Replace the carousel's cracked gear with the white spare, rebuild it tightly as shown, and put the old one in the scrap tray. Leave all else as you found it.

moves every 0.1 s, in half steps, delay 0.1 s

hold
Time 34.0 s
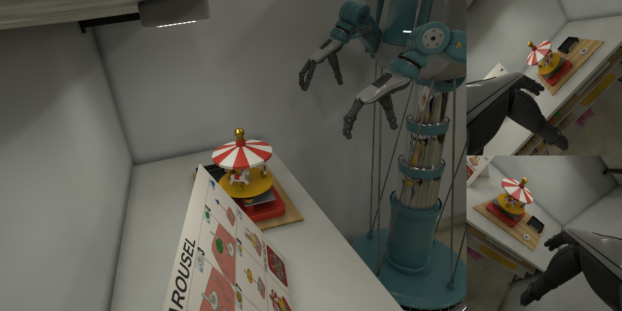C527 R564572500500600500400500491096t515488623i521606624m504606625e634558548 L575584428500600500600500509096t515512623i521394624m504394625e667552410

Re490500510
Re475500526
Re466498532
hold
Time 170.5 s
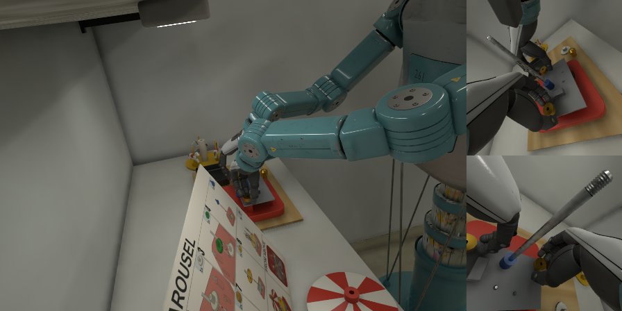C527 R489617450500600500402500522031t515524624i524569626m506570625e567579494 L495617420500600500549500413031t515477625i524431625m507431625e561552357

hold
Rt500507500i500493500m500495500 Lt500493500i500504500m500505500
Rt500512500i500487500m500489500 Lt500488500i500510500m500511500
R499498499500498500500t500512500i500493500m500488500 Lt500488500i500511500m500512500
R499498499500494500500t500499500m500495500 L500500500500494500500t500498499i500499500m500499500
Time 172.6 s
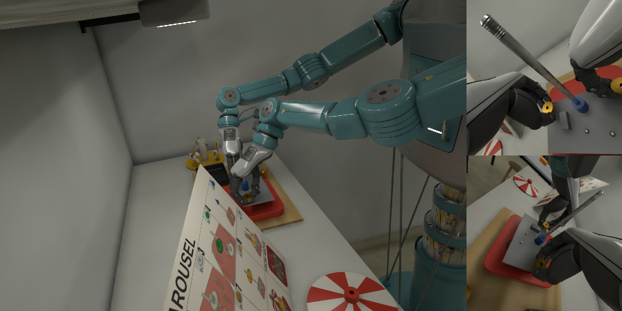C527 R488617451500600500488500401018t515530624i524561626m507563625e554561497 L495617420500600500582500557019t515470624i524436625m506436625e562556379

hold
R501498499
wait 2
Rt501509498i499495499m500497499 Lt501495499i499502500m500502500
R501498499500506500500t500502500i500499500m500499500 L500498500500506500500t500499500i500501500m500501500
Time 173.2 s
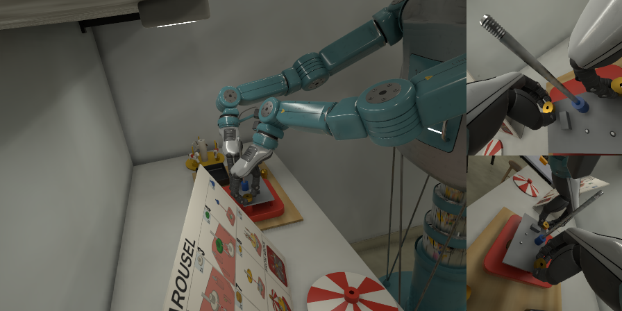C527 R489617450500600500488500401018t514530624i524561626m507563625e555561497 L495617420500600500582500557019t515470624i524435625m506436625e562556379

R500498500500536500500t500499500i500501500m500501500 L499498499500536500500t500501500i500499500m500499500
R500500500501568499500t500499500i500502500m500502500 L499498499500568500500t500501500i500498500m500498500
R501500499500586500500t501499500i500502500m500502500 L500500500501586499500t500502500i500497500m500497500e496496410
R501500499499592501500t501498500i500503500m500502500 L500502500501592499500t500502500i500497500m500497500
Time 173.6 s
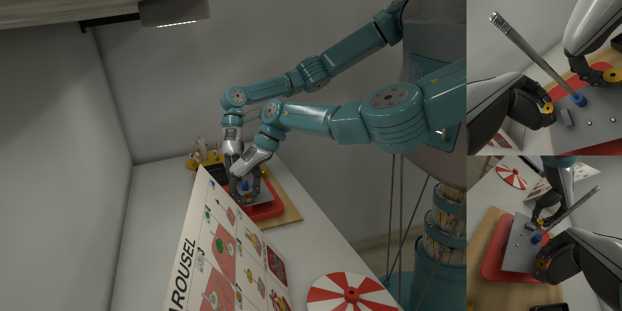C527 R489617450500600501471501404020t514528625i524562626m507565626e558565504 L495617420500600500591500542022t515472624i524435625m506436625e562556371

R500500500499594501500t501494500i500509499m500506500 L501502499501594499500t500502500
R500500500499590501500t501496500i499508499m500505500 L503500500501590499500t500503500m500498500e501480445
R500500500499584501500i499505499m500502499e518532476 L503500500501586499500i500499500m500498500
R500500500500580500500i499500500 L500500500501580499500
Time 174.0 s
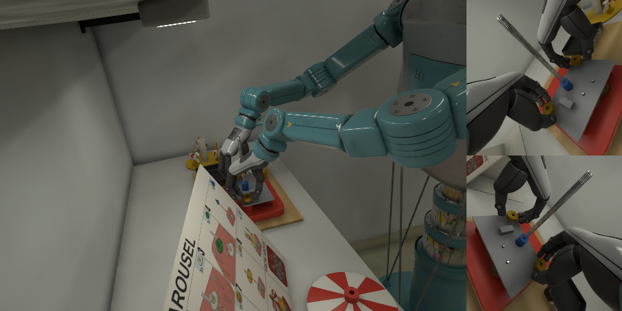C527 R489617450500600501414500449032t515524625i524570626m507570626e565572509 L495617420501600499595499470027t515474624i524432625m506432625e561554356

R499500499500576500500i500499500m500499500 L499500499503574500500
R499500499500572500500t500501500 L497500497503570500500t500501500
R500500500500568500500 L499500499500566500500
R501502501501544499500 L500500503500546500500
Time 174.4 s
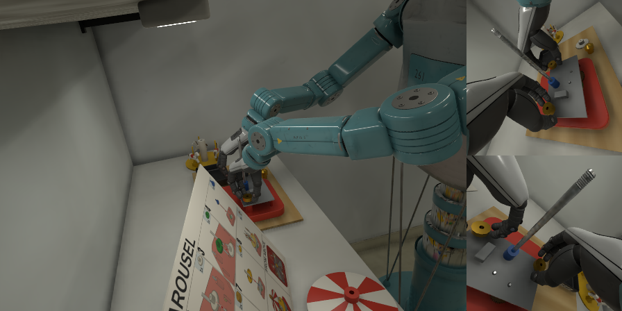C527 R488617450500600500400500502032t515523625i523570626m507570625e566577500 L495617420501600500565499424030t515476624i524431625m506431625e561552354

R501502501501518499500
R500500500
hold
hold
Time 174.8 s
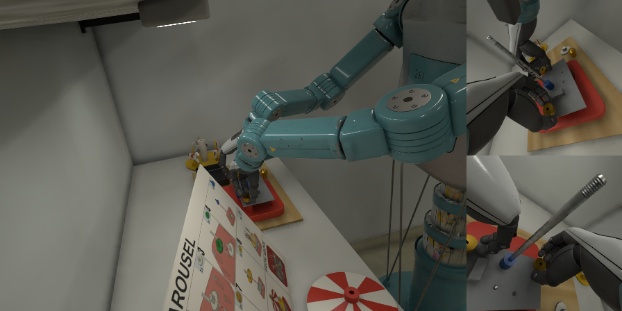C527 R489617450500600500402500522031t515524625i524570626m507570625e566578495 L495617420501600500549499413030t515476624i524431625m506431625e561553358

hold
R500502500
R500504500
hold
hold
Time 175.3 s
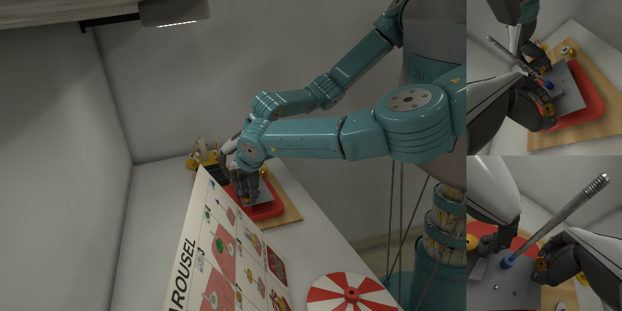C527 R489617450500600500402500522031t515524625i524570626m507570625e566578495 L495617420501600500549499413030t515476624i524431625m506431625e561553358

hold
R499500501t500507500i500495500m500495500 Lt500495500i500504500m500504500
Rt500512500i500489500m500489500 L499502499t500490500i500509500m500510500
R499500501500498500500t500511500i500488500m500488500 L499502499501498501500t500488500i500510500m500511500
R500500500500494500500t500503498i500499499m500499499 L500500500500494500500t500499500i500499500m500499500
R500500500500472500500t500508496i499501498m499499497 L500502500500472500500t501495498i499499499m500499499
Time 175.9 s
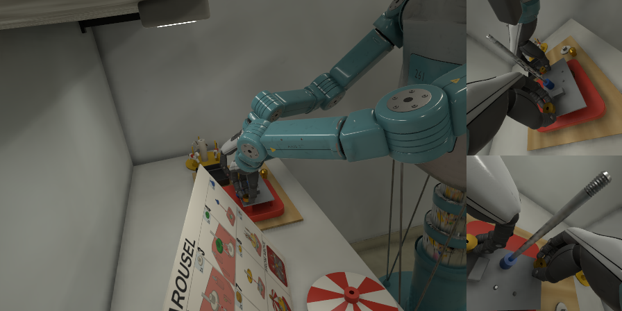C527 R488617450500600500402500521019t515530625i524564626m507564626e566578495 L495617420501600500549499413020t515471625i524436625m506436625e561553358

R500502500500446500500t501513495i499499498m499497496 L500502500500446500500t501491496i499501498m500502497
R500498500500432500500t500512497 L501500501500434500500t502490497i499504499
R499498501500428500500i500496499 L500500503500428500500t502490497i499506499m499506498
R497498500499422501500t499510497m500495499 L500498503500422500500
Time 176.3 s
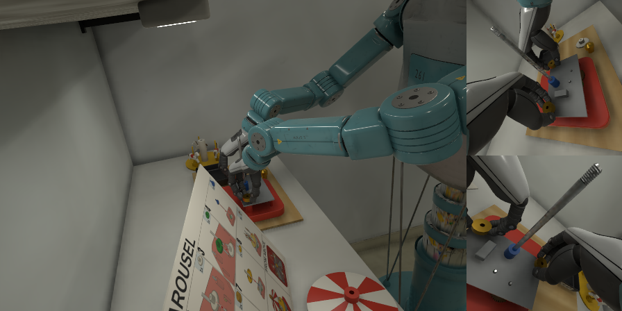C527 R489618450500600501401501489018t516531624i523564625m506565624e567577502 L495618420500600499574499433019t514469624i524435625m507435625e561551354

R497498500497418500500 L500498503501418501500
R499498499499412499500e475458523 L499498501501412501500m500505499e496510541
R499498499500408500500 L499498501501408501500
R499498501500408500500 L499498501500406500500
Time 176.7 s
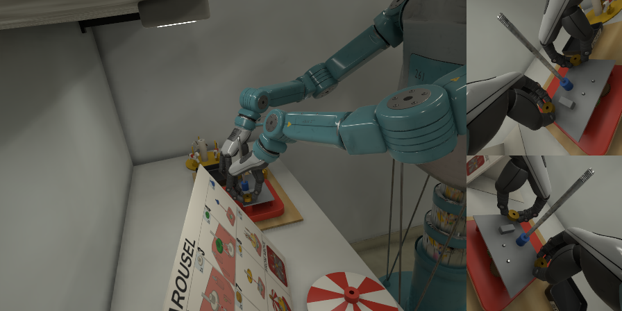C527 R489618450501600501424501435018t516531624i524563625m506564625e564570509 L495618420500600500599500486019t514470624i524436625m506436625e561553358

R497498500499410499500 L499498501500408500500
R497498500497416500500 L499498501500414500500
R499496499497444500500 L500498500499444499500
R500496497500476500500 L500498500499476499500
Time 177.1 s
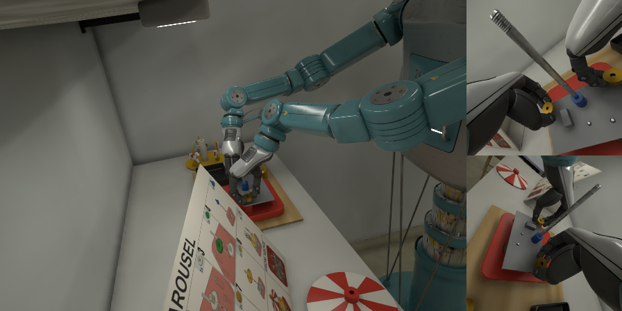C527 R488618451500600501472501404018t516531624i524564625m506564625e556562501 L495617420500600501591500542019t514471624i523437625m506437625e561555375

hold
R500498497t499509498i499498500
Rt499508498m500496499 Lt502491498i500503499m500503498
Rt500503500i500499500m500499500 Lt501497500i500501500m500501500
R499498499500506500500t500500499i501500500m500501500 L500498500500506500500t500501500i500499500m500499500
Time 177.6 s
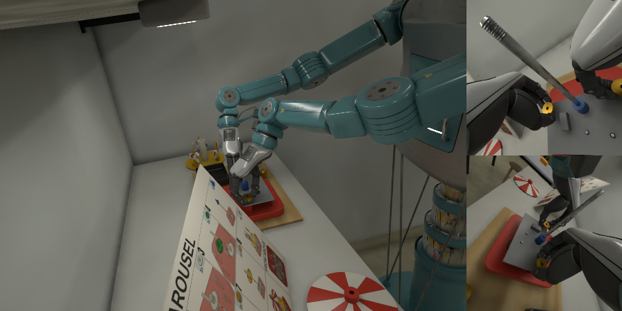C527 R488618451500600500489500401018t516531624i523563625m506564625e554560497 L495617420500600500582500558019t514471624i524437625m506437625e562555379

R499500499500534500500t500499500i500502500m500502500 L500498500500534500500t500501500i500499500m500499500e492494459
R500500500501566501500i500503500m500503500 L500500500500566500500t500502500i500498500m500498500
R503500500500584500500t500499500i500503500m500503500e547554557 L501500499499584499500t500502500i500497500m500497500
R503500500499592501500t500498500i500504500m500503500 L501502499500594497500t500503500i500497500m500496500
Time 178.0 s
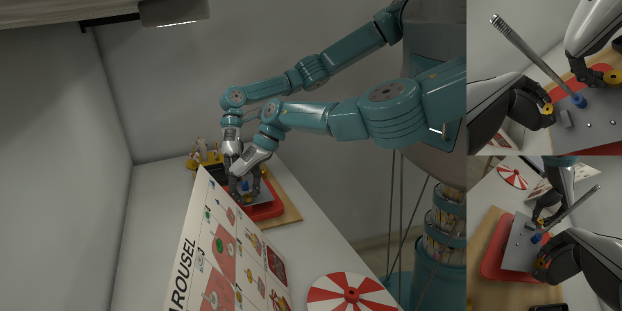C527 R488617451500600501465501406022t516528624i524565625m506566625e558564504 L494617420499600500593501537023t514473624i524436625m506436625e561554371

R500500500499598501500i500502500 L501502499501596499500t501502500i500497500m500496500e501486425
R499500499499592501500t500497500 L501500499501592499500t501502500i500497500
R499500499500584500500m500501500 L501500499501584499500e498476465
R500500500500578500500i500501500e512530462 L499502499501578499500
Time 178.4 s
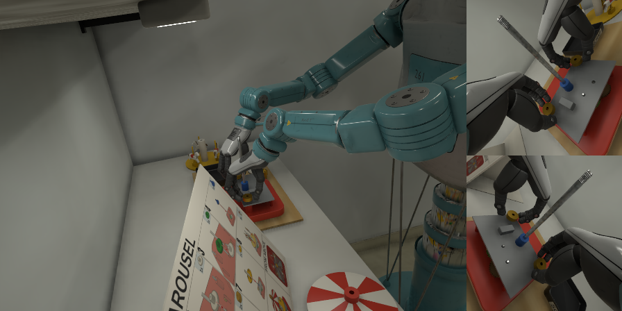C527 R488617450500600500414500448027t516526624i524568625m506569625e565573509 L495617420500600499596500470029t514475624i524432625m506431625e561552356

R500500500500574500500 L499500499501574499500
R500502500500570500500t499499500 L499500499500570500500
R500500500500568500500 L497498500501566501500
R501502501501548499500 L500500500501548501500
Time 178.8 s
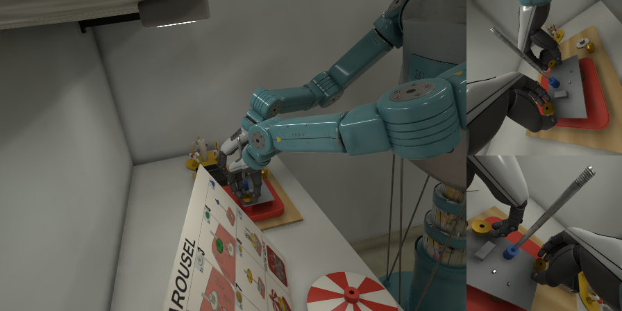C527 R488617450500600499400500500030t516525624i524569625m506569625e567578500 L495617420501600499566499425030t515476624i524431625m506431625e560550355

R501502501501522499500
L500500500500506500500
hold
hold
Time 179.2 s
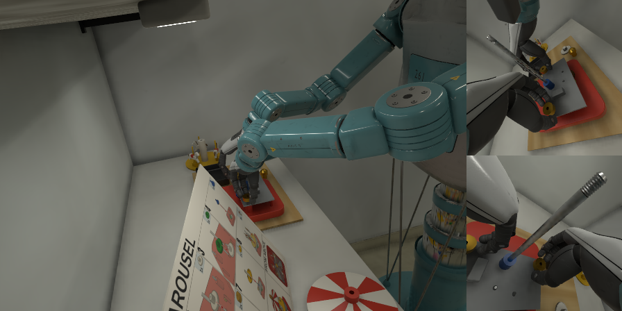C527 R488617451500600499402500522030t515524624i524569625m506569625e567579495 L495617420500600500549500413030t515476624i524430625m506431625e560552357

Rt500501500m500499500 Lt500499500m500501500
R499502499t500507500i500494500m500493500 L500500500500498500500t500493500i500506500m500507500
R499502499500498500500t500512500i500489500m500488500 Lt500488500i500511500m500512500
R500500500500492500500t500511500i500489500 L500500500500494500500t500489500i500511500m500511500
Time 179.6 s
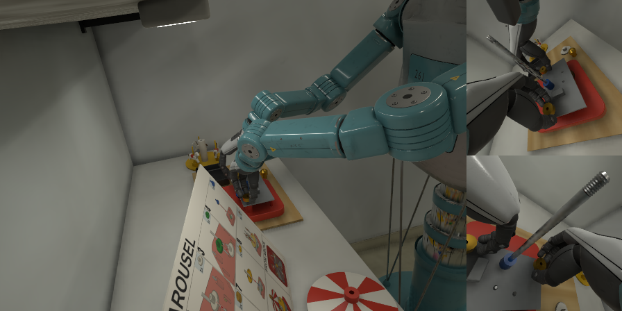C527 R488617450500600500402500522023t515528624i524566625m506566625e567579495 L495617420500600500549500413024t515473624i524433625m506434625e560552357

R500500500500470500500t500502499i500501500m500500499 L500500500499470499500t500502500i500502500m500500499
R500502500500446500500t501507497i499502499m500499497 L501502499499446499500t501495498m500502498e501490476
R501502501500434500500t501511495i499500498m500497496 L501502499500434500500t502490497i499501499m500504497e504500479
R500500500500428500500i499497499m500496498 L500502500500428500500t502487496i499504498m500508497
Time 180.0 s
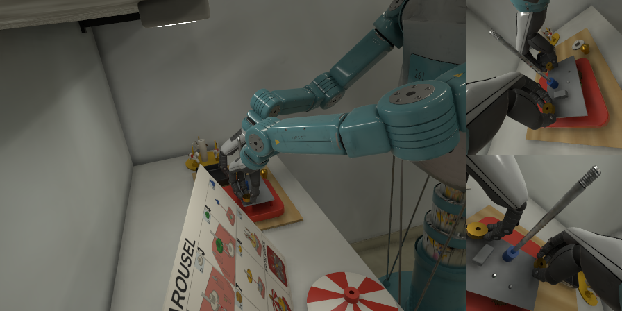C527 R488618450500600500400500495019t516530624i524564625m506564625e567578499 L495617420501600499570499429020t514471624i524437626m506436626e560550355

R497498500500422500500t499510498i499495499m500494499 L500500500500422500500
R497498500500420500500t499510498m500494499 L499500499501418501500
R500498500499414499500 L497500500501412501500t502490497
R500500500499408499500e469456506 L499498499500408500500
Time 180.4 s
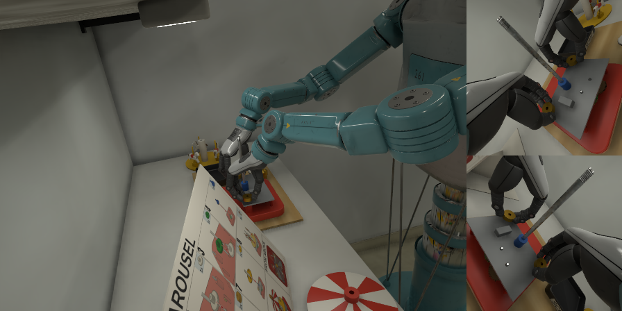C527 R489618450500600501419501442018t516530624i523563625m506563625e565574507 L495617420501600500598500478018t515470624i524437625m507436626e561552356

R499500501499408499500 L499498499500406500500
R499500501500410500500 L500500500499410501500
R499500499500414500500 L500498500499416501500e504496593
R499498499497444500500t498511497 L500498500500444500500t500492498i499502500m499505498
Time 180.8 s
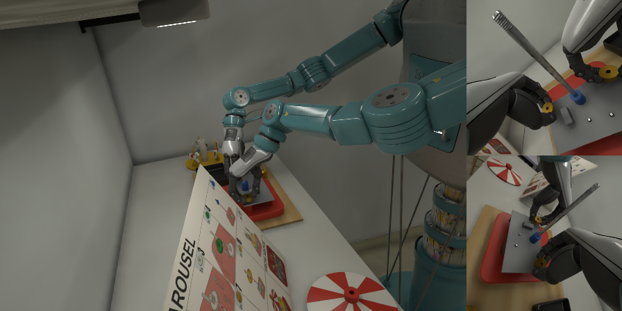C527 R488618451500600501472501404018t516531624i523563625m506563625e558565504 L495617420500600500590500543018t516470624i524437625m507437625e561556370

R500498497497478500500 L501498499500478500500
hold
hold
Rt497509497i500498499m500495498 L500500500t500491498i500504499m500506498
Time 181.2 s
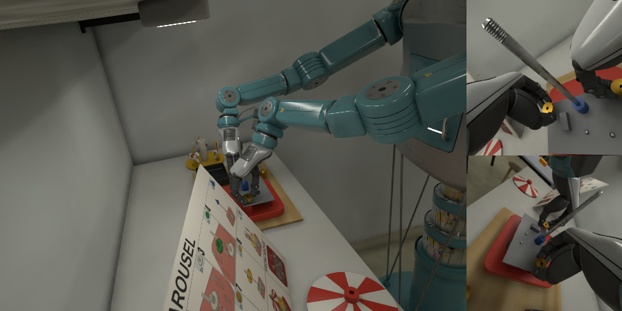C527 R488617450500600499489499401018t516530624i523563625m506563625e554560497 L495617420500600501581500558019t516470624i524437625m506437626e562555379

Rt498508498m500496499 Lt500492498i500503499m500505498
Rt499503500i500499500m500498500 Lt500497499i500501499m500502499
R500500500501504499500t501500500i500501500m500501500 L500500500500504500500t500501500i500499500m500499500
R499500501503532500500t501499500 L500500500500534500500t500501500i499498500m500499500
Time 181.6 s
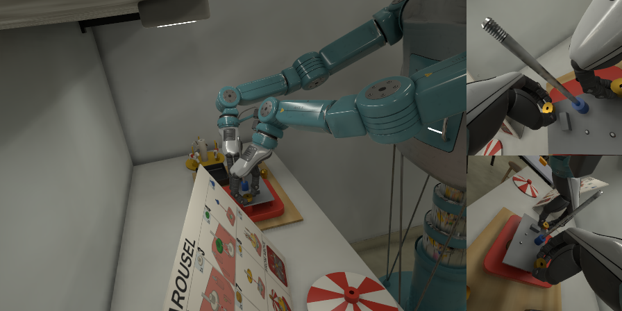C527 R488617450500600500488500401019t515529625i524563625m506564626e554560497 L495617420500600500582500558019t516471624i524437625m506437626e562555379

R501502501503566500500t500499499i500502500m500502499 L500500500500566500500t500502500i499498500m500498500
R503500500500586500500t500498499i500503500m500502499 L499500499500584500500t500502500i500497500m500497500
R500500500499592501500t500496500i500505500m500505500e540542545 L500500500500592500500t500504500i500495500m500494500e499488415
R500500500499592501500i500506500 L500500500501594499500m500496500
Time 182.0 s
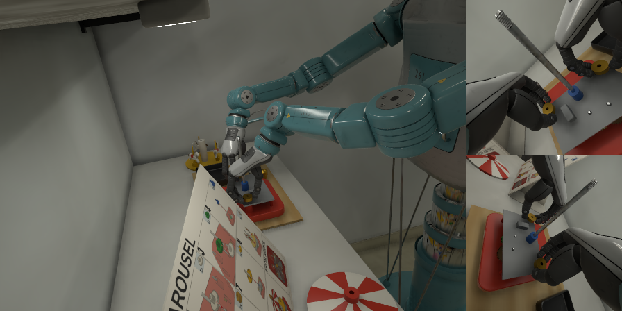C527 R488617451500600501443501418024t516527624i524566625m506566625e560566507 L495617420500600500599500513025t516473624i523434625m506434626e561555366

R501500499497590500500t499497500i500503500 L501500499501592499500
R500500500499586501500m500501500 L500498500501586499500t499501500e498476462
R499500499499582501500 L500498500501582499500
R499500499500576500500 L497498500503574500500
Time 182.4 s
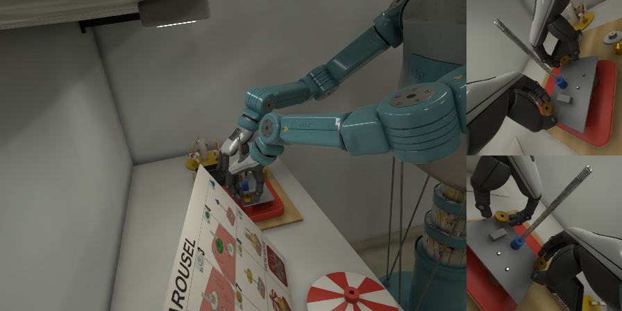C527 R489617450500600500405500468031t515524624i524570625m506570625e565573508 L495617420501600499587499451031t515476624i523430625m506430626e561551355

R500500500501570499500 L499500499501570501500
R500500500501568499500 L499500499500566500500
R500502500500548500500 L499500501501548501500
R500502500501522501500 L500500503503522500500
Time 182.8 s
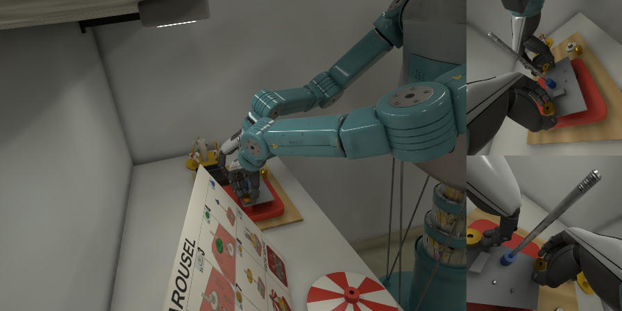C527 R488617450500600499401500517031t515524624i524570625m506570625e566577498 L494617420500600499553499415031t515476624i523430625m506430626e560551356

hold
R500500500501500499500
hold
Rm500499500 Lt500499500m500502500
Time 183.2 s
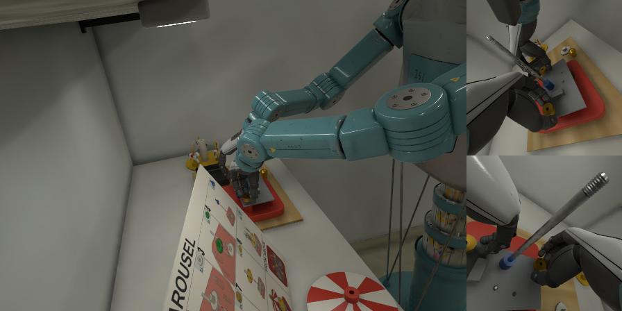C527 R488617450500600500402500522031t515524624i524570625m506570625e566577496 L495617420501600500549500413031t515476624i523430625m506430626e561552358

Rt500506500i500495500m500493500 Lt500493500i500506500m500507500
Rt500511500i500490500m500488500 Lt500488500i500511500m500512500
R500502500500498500500t500511500i500489500m500489500 Lt500489500i500511500m500506500
Rt500504500i500495500m500499499 L499500499499498501500t500502500i500505500m500501499
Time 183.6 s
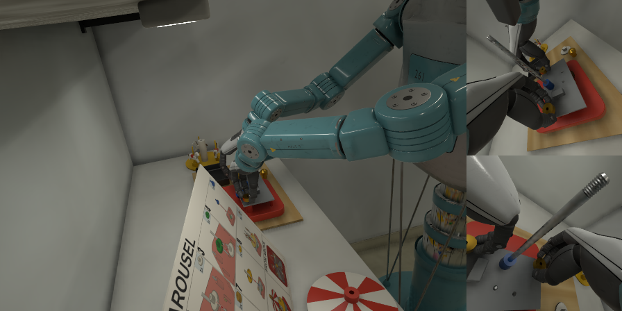C527 R488617450500600500402500522020t515529625i524564625m507564626e566577496 L495617420501600500549500413020t515472625i524437626m506437626e561552358

R500502500500478500500t500503498i499502499m500498497 L499500499499478501500t501495498i500501499m500504498
R501502499500452500500t501508497i499501499m499496497 L500502497499452499500t501490497i499502499m500506498
R500502500500436500500t501509497i499499499 L501502499500436500500t501486496i499504498m500507498e504498476
R500500500500428500500t500510497i499497499m500495498 L500500500500430500500t501486496i499506498m500508497
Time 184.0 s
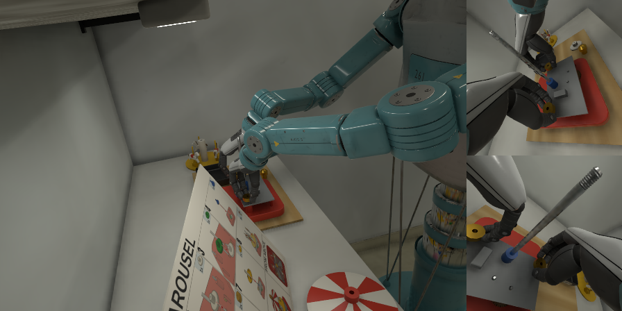C527 R488617450500600500400500499019t516530624i524564625m506563625e566577499 L495617420501600499567499426019t515471625i524437626m507437626e560551355

R500500500500424500500 L500500500501424499500
R500500500499420499500i500496499m500494498 L500500500500420500500m499508497
R500500500499416499500t498508498i500497499 L500500500501414501500
R500500500499410499500t498509498e472458509 L499500501501408501500
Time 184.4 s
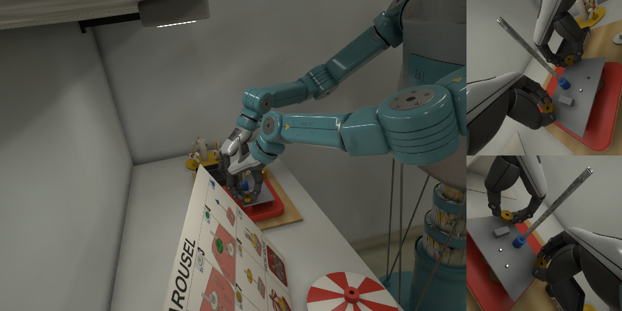C527 R488617450500600501416501445018t517531624i523564625m506563625e565573508 L495617420501600500596499473018t515470624i524437625m507438626e561552355

R500500500499408499500i500496499 L499500501500406500500
R499500501500410500500 L500500500500410500500
R499500499500414500500 L500500500500414500500
R500500497499434501500 L500500500499432499500
